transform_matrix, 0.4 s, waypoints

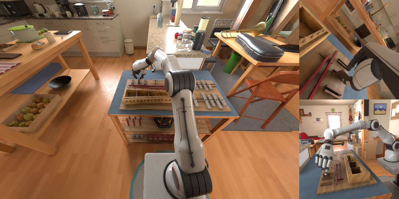R 787 259 802, 26 9 -96, 5 99 10, 7, tips 21 47 176, 22 87 178, 9 62 106, -14 57 94, -30 56 84. Base. Head 0 48. Camera 21 157 1349, 67 0 -74, 0 -100 0
matrix: -0.965 0.045 0.258 0.787 0.070 0.994 0.089 0.259 -0.252 0.104 -0.962 0.802; gripper: 0.007; thumb: 0.021 0.047 0.176; index: 0.022 0.087 0.178; middle: 0.009 0.062 0.106; ring: -0.014 0.057 0.094; little: -0.030 0.056 0.084
base: 0.000 0.000 0.000
head: 0.001 0.836

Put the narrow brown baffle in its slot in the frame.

matrix: -0.965 0.044 0.258 0.787 0.069 0.994 0.089 0.259 -0.253 0.103 -0.962 0.794; thumb: 0.021 0.046 0.176
head: 0.003 0.837
